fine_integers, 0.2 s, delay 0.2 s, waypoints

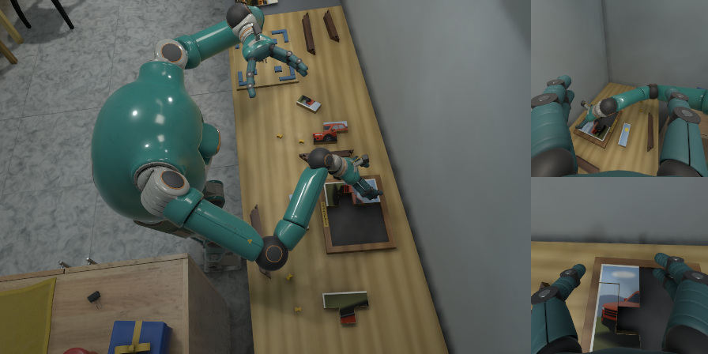R 660 -163 111, 73 0 -68, 5 -100 6, 97, tips 0 -58 145, 12 56 147, -12 56 146. L 389 -28 471, 34 -93 -15, -94 -34 -6, 126, tips 0 75 145, 12 -74 147, -12 -74 147. Base. Camera 338 -724 1228, -1 48 -87, 99 -10 -7
65996,-16278,11126,28459,1153,12399,9678,0,-5758,14545,1151,5621,14680,-1151,5639,14620,38884,-2782,47098,15709,-11642,14098,12610,0,7514,14544,1152,-7408,14653,-1152,-7408,14653,0,0,0

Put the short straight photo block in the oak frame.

65981,-16117,11140,28350,1013,12302,9692,0,-5766,14538,1151,5681,14671,-1152,5677,14615,38881,-2569,47153,15701,-11609,14076,12610,0,7515,14543,1151,-7410,14652,-1152,-7410,14652,-272,3637,-272
